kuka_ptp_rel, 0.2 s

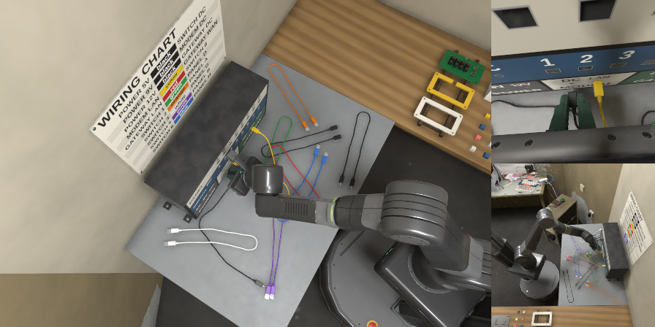R joints -31 49 79 -22 23 35, 685 271 830, 51 13 -85, 26 -97 0, 12. Torso joints 358. Base. Camera 436 434 1878, 23 -20 -95, -68 -73 -1

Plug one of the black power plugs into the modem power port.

PTP_REL {A1 0.14, A2 0.57, A3 -1.25, A4 0.77, A5 0.59, A6 -0.92}
GRIP(0.0)
